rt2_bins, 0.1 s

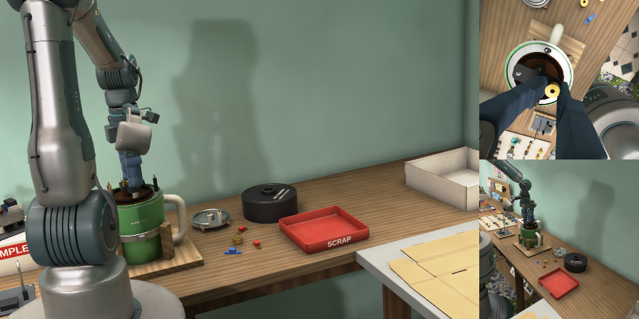R 408 25 220, -1 0 -100, -83 -56 1, 22. Camera -866 -457 681, 93 17 -31, 15 -98 -10

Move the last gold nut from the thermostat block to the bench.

0 130 126 128 128 128 163 255
